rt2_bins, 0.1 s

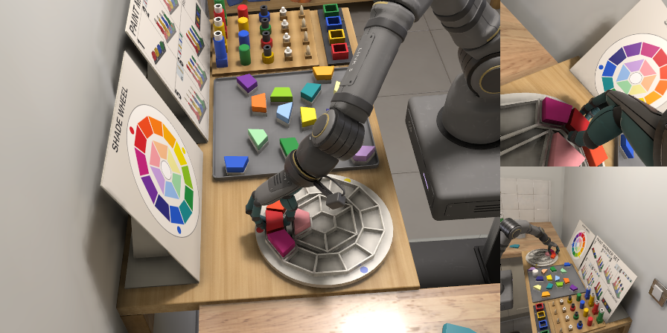R 481 257 35, 0 0 -100, 100 0 0, 27, tips 13 19 105, 18 59 106, 3 59 105. Base. Camera 468 880 865, 5 -67 -74, -100 2 -8

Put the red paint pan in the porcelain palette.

0 128 128 128 128 128 128 161 128 127 128 128 129 128 128 128 128 128 128 128
